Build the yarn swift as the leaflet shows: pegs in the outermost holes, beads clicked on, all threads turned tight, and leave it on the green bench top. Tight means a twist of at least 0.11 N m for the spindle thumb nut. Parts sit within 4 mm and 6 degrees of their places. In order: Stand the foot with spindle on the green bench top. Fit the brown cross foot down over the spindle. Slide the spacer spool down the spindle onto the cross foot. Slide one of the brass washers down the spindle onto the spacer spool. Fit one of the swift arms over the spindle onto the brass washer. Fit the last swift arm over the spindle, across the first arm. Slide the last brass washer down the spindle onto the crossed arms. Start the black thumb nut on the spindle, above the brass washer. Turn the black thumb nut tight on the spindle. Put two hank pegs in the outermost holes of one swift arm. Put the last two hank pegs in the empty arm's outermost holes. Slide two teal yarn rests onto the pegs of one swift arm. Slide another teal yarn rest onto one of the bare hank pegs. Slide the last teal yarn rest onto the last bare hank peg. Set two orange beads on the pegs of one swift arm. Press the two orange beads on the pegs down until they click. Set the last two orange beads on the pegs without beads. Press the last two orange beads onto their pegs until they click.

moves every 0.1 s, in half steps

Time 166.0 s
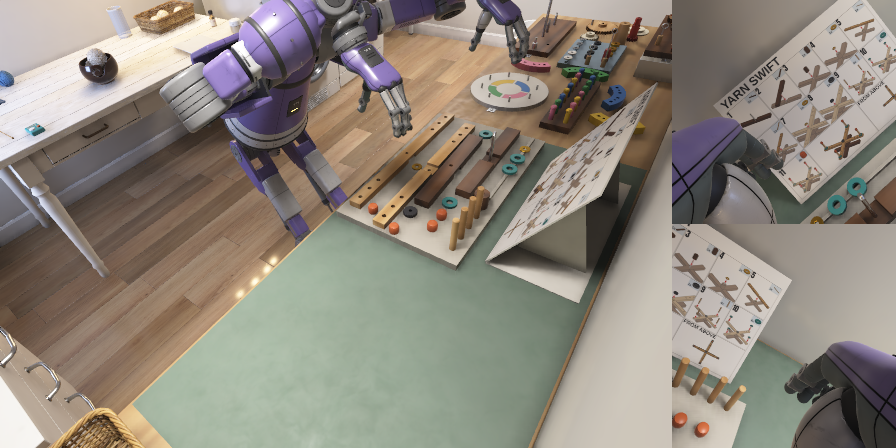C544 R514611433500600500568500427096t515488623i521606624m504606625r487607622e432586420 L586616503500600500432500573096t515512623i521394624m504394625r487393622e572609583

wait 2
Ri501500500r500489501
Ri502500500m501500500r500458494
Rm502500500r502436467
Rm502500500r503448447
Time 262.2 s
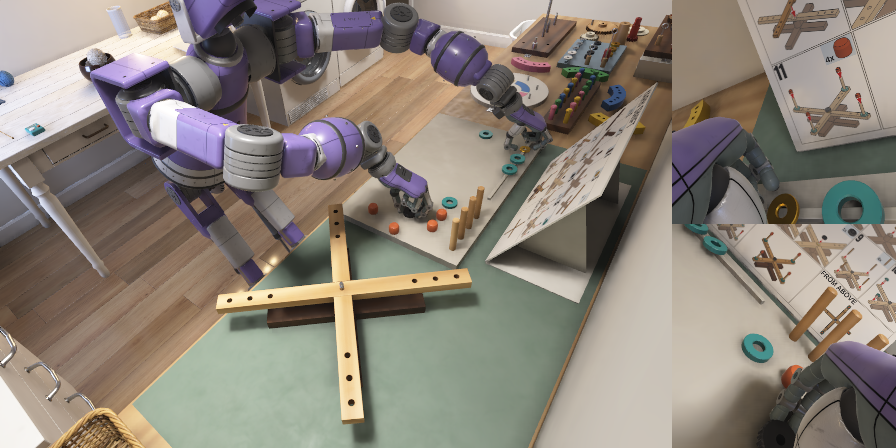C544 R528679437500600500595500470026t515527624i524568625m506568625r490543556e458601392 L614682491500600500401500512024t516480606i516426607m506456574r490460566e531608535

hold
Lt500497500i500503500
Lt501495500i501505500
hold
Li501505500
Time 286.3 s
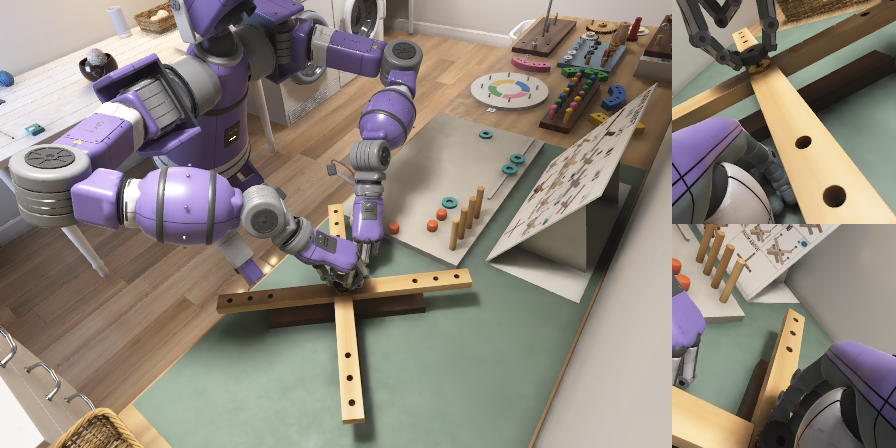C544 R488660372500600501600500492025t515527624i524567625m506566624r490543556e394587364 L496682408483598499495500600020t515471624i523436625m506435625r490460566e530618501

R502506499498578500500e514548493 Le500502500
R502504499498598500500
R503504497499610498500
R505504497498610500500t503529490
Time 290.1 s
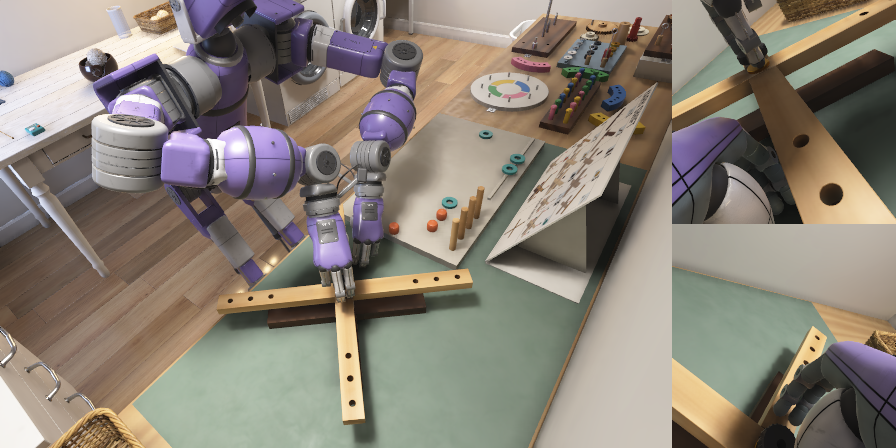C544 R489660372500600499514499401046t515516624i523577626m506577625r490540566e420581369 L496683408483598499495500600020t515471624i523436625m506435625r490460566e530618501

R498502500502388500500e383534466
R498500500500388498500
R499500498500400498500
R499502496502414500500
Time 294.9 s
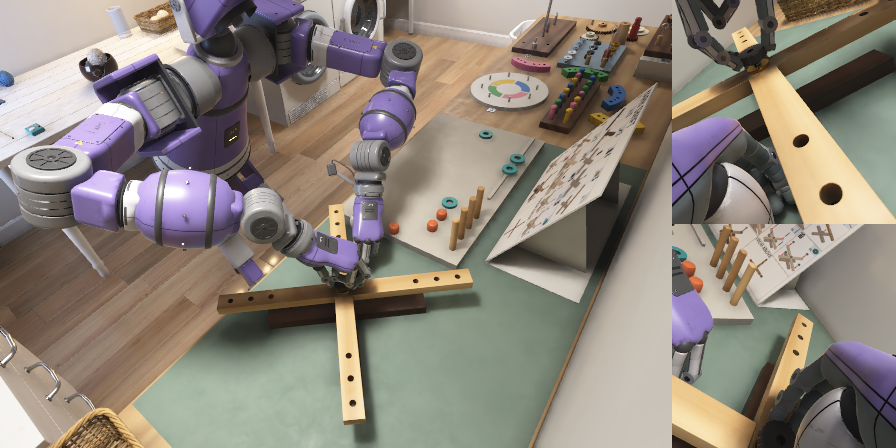C544 R488660372500600500600500494025t515527624i525567625m506567624r490543556e394588364 L496683408483598499495500600020t515471624i524436626m506435625r490460566e530618501

R500506500500570500500
R500504498498584500500t504530489i498485495m500487495
R502504499498594500500 Li500500499
R502504499499604498500
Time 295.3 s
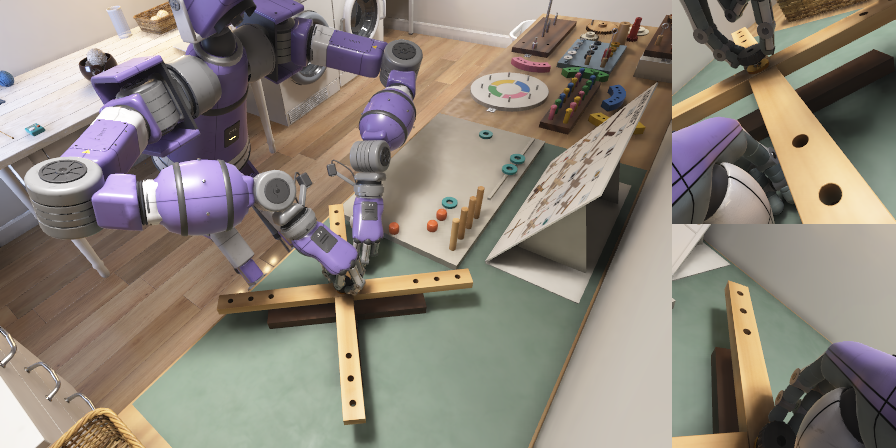C544 R488660372500600500580500440025t514527624i525566625m506567624r490543556e399592364 L496683408483598499495500600020t515471624i524435626m506435625r490460566e530618501

R502504499498610500500e596502511
R503504497498614500500
R503504497498614500500e609510526
R500504498500614502500t505529490i497486496m500488496
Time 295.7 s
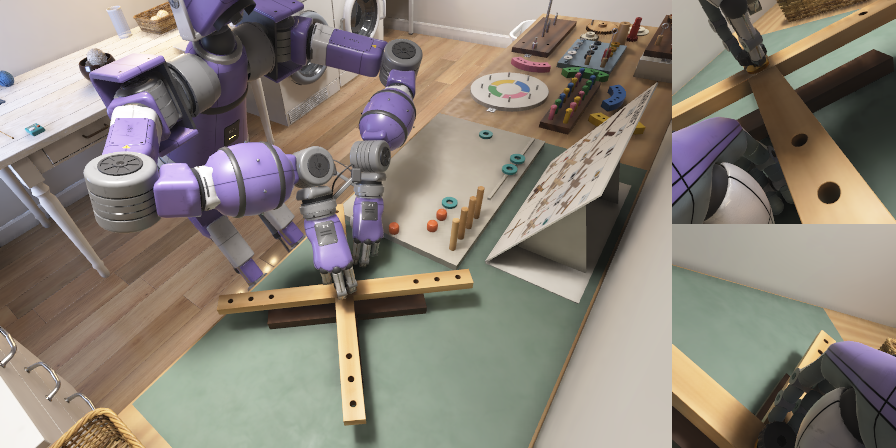C544 R489661372501600500511500401025t513527624i525566625m506567624r490543556e419593367 L496683408483598499495500600020t515471624i524436625m506435625r490460566e530618500

R500504498500614502500e593508534
R500504500500614502500e590478544
R500504500500612502500t505528490i497486496m500488496e581462548
R500504498498614501500e571472548
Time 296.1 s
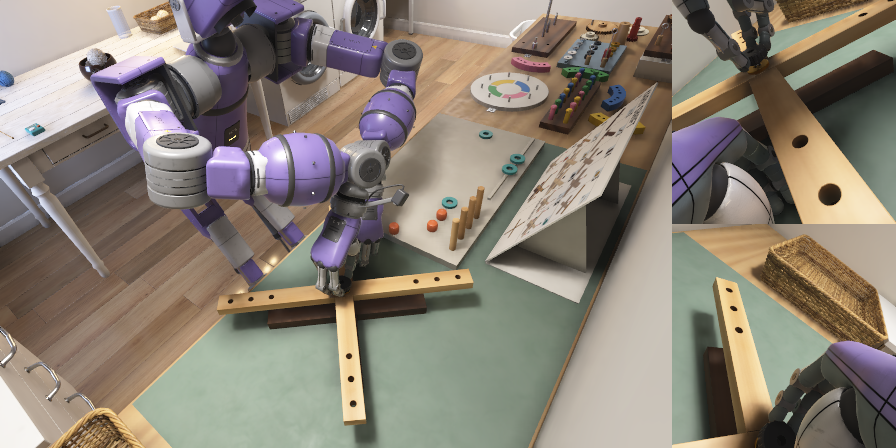C544 R489661372500600500433500426025t514527624i524567625m506567625r490543556e437590375 L496682408483598499495500600020t515471624i524436625m506435625r490460566e530618501

R500502500498606501500t505526491i497486496m500489496e554488540
R500502500500566500500
R500502500500524500500i498486496
R500502500500504500500t503525492e503498503
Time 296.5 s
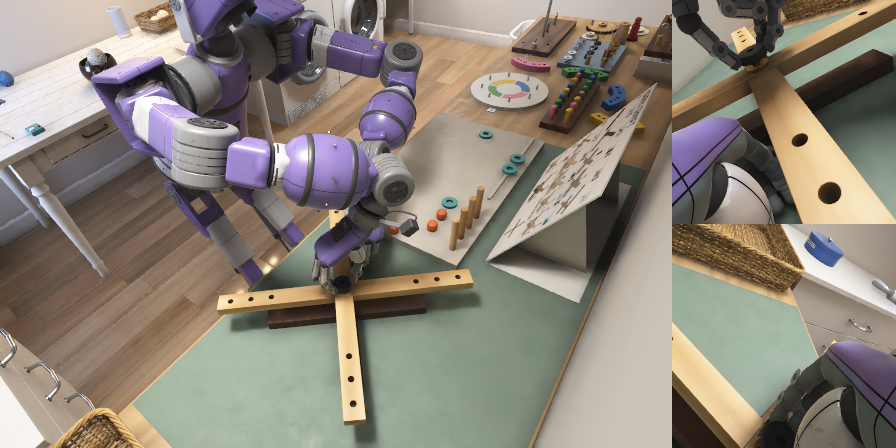C544 R489661372499600499405499468025t515527624i524567625m506567625r490543556e444589380 L496683408483598499495500600020t515471624i524436625m506435625r490460566e530618501

Re503496503
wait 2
Rt502519494i498489497m500492497
Rt501507498i499496499m500497499
Rt500499500i500501500m500501500
Rt500499500i500501500m500501500
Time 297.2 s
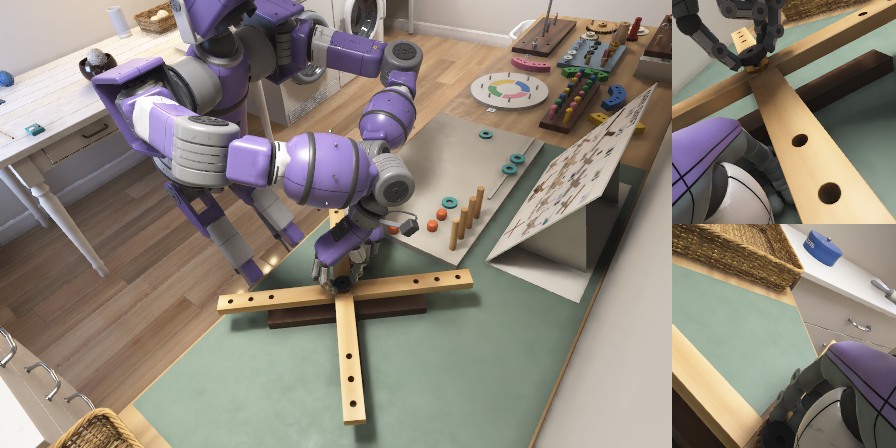C544 R489661372499600499405499468028t515525624i524569626m506568625r490543556e444588381 L496683408483598499495500600020t515471624i524436625m506435625r490460566e530618501

Rt500498500i500502500m500502500
Rt500498500i500502500m500502500
Rt500494500i500506500m500506500r500499502
Rt500491500i500508500m500509500r500499505
Rt500493500m500506500r500497507
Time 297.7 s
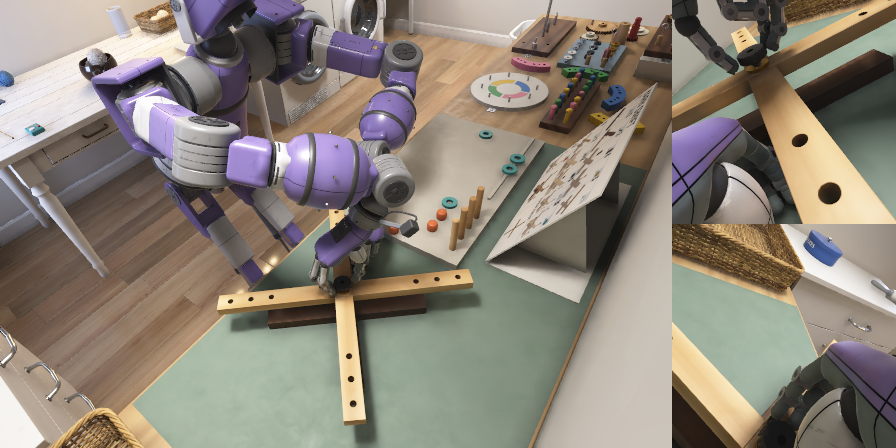C544 R489661372499600499405499468040t515520624i524574626m506574625r490542558e445589381 L496683408483598499495500600020t515471624i524436625m506435625r490460566e530618501

Ri499503500r500498507
R500500500500498500500
R500498498500484500500r500500503
R501496496500464500500
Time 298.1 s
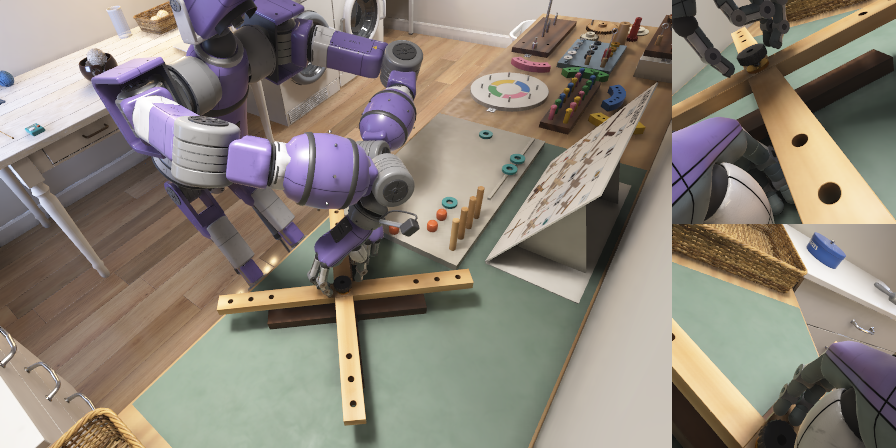C544 R489661372499600499407499463047t515516624i523577626m506577625r490540565e444588380 L496683408483598499495500600020t515471624i524436625m506435625r490460566e530618501

R500498498500432500500
R500498500500406500500r500500501e461462483
R500500500500392500500
R500500500500390500500
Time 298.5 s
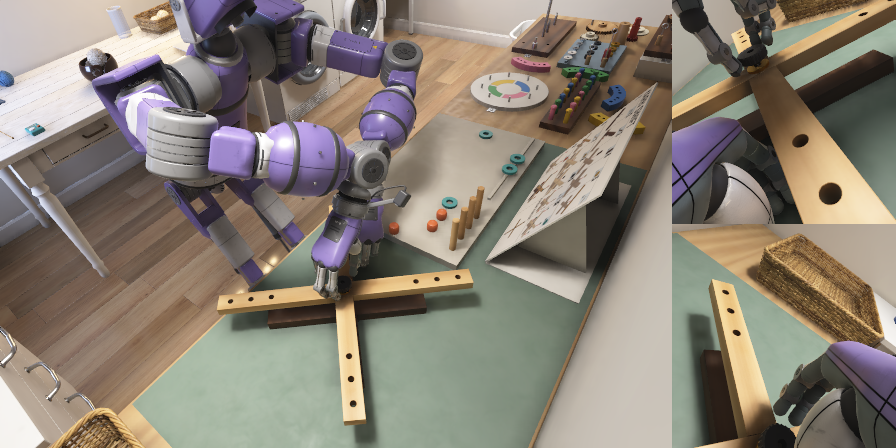C544 R489660371500600499448499415047t515516624i523577626m506577625r490540566e437582377 L496682408483598499495500600020t515471624i524436625m506435625r490460566e530618501

R500502502500390500500
R500500502500392500500e413500461
R500500502500390500500e397520457
R498498500500392500500
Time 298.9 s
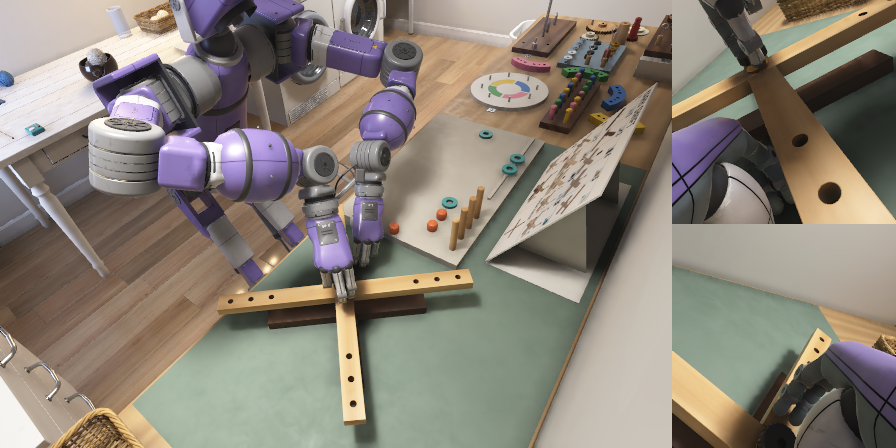C544 R489660372500600499527499404047t515516624i523577626m506577625r490540566e419582369 L496683408483598499495500600020t515471624i524436625m506435625r490460566e530618501

R498500500500390500500e390528472
R500500498500390500500
R499502498502402500500
R499500496502416500500
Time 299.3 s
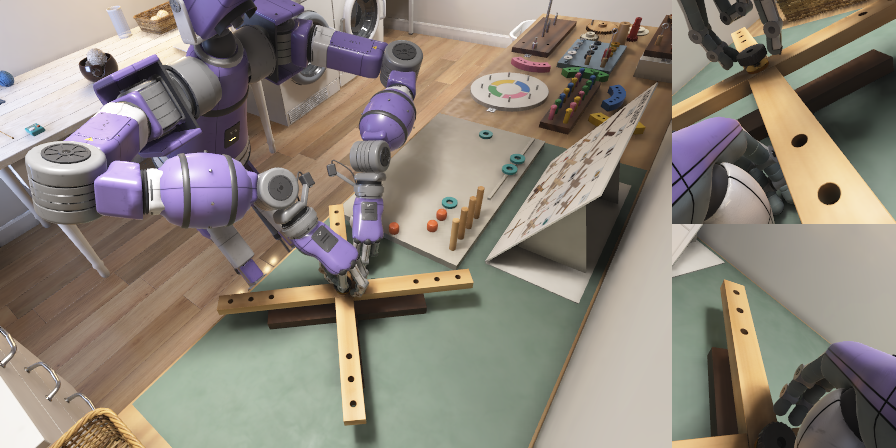C544 R489661372500600499584499445047t515516624i523577626m506577625r490540566e399586364 L496683408483598499495500600020t515471624i524436625m506435625r490460566e530618501

R501500496502422499500
R501500496500430498500
R501500496500438500500e495520497
R501500496500438500500
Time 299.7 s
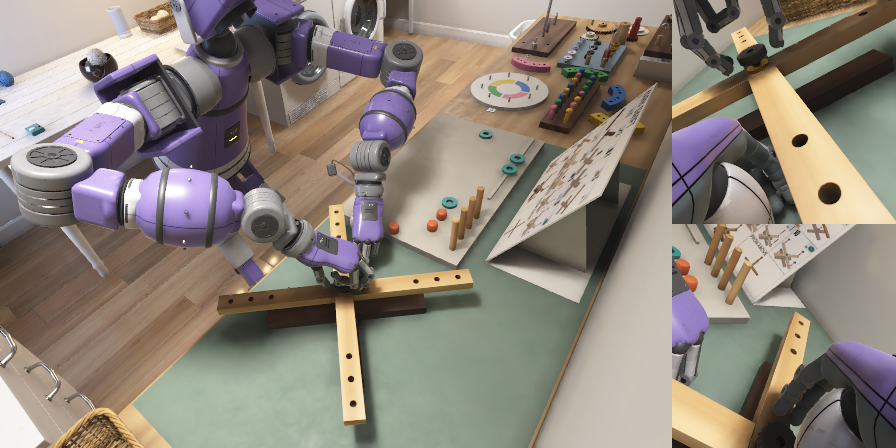C544 R489661372501600500600499497047t515516624i523577626m506577625r490540566e395587364 L496683408483598499495500600020t515471624i524436625m506435625r490460566e530618501

R499500498500434500500
R500500500500428500500
R501500502500422500500
R501500502500412500500
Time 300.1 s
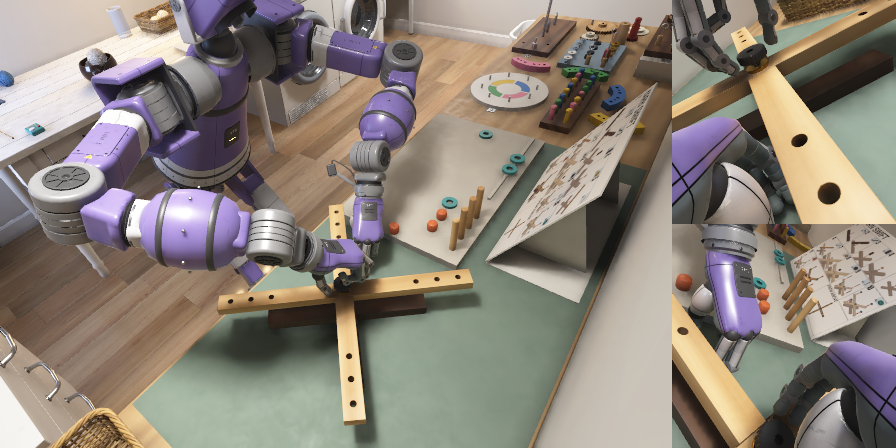C544 R489660371500600500585499552047t515516624i523577626m506577625r490540566e398595363 L496683408483598499495500600020t515471624i524436625m506435625r490460566e530618501

R500500500500398500500
R500502500500390500500e602520514
R502502500500386500500
R502500500500386500500e619506536
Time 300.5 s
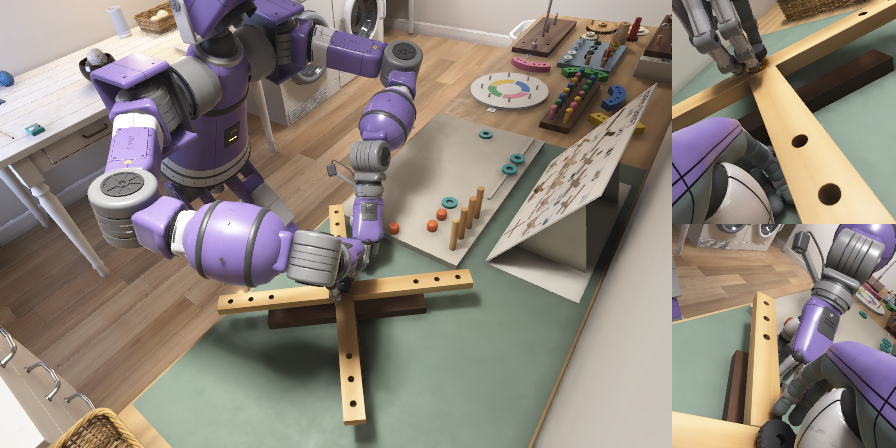C544 R489660371501600502523498597047t515516624i523577626m506577625r490540566e418601366 L496683407483598499495500600020t515471624i524436625m506435625r490460566e530618501

R500500500498390501500
R500498500496388501500
R500500500496392501500e583496547
R500500498497420503500
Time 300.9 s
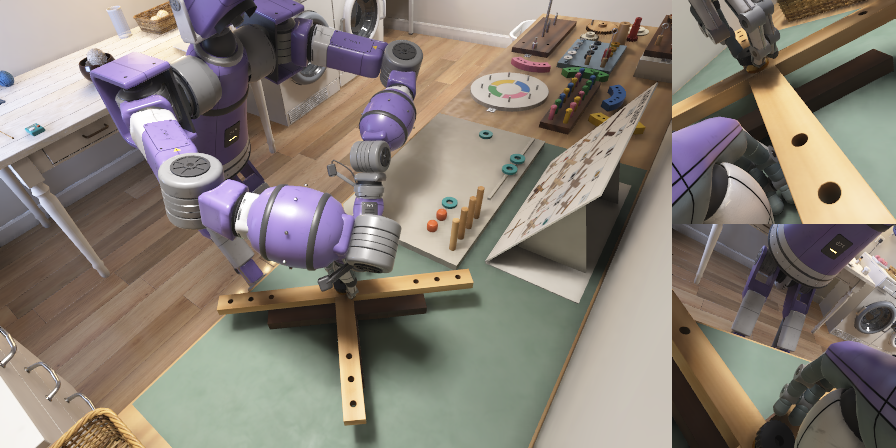C544 R489661372501600502445498583047t515516624i523577626m506577625r490540566e439601375 L496683408483598499495500600020t515471624i524436625m506435625r490460566e530618501

R500498498497464503500
hold
Rt500501501i500499500
Rt500506501i500493500m500494501
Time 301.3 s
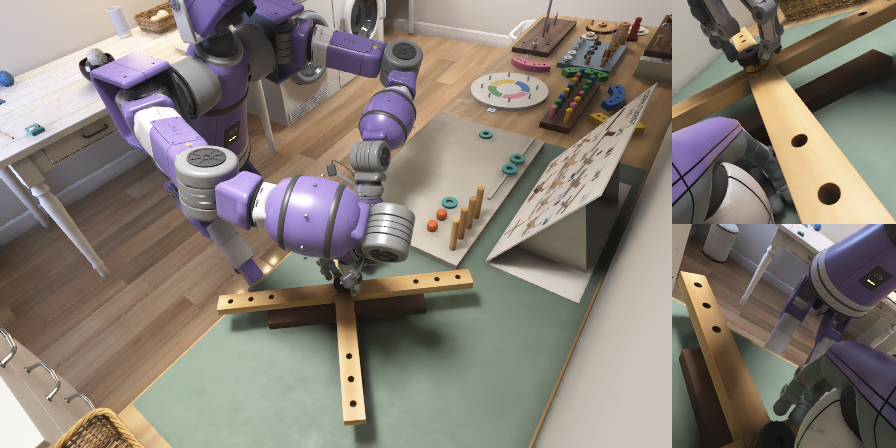C544 R489660372499600502433498574047t515516624i523577626m506577625r490540566e442601378 L496683408483598499495500600020t515471624i524436625m506435625r490460566e530618501

Rt500512500i500488500m500489500
Rt500512500i500489500m500488500
Rt500508499i500496499m500497499r500500499
Rt502518495i499491497m500494497r500500497
